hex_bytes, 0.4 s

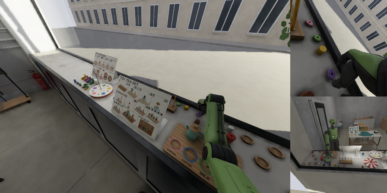R 422 546 495, 21 98 -3, 15 0 99, 48, tips 15 15 124, 24 79 125, 6 79 125, -10 40 66. Base. Camera 599, 0 63 77, 100 0 0

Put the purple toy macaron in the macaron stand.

84181092C8008008007D6800800800800800800800800800800800800800800800
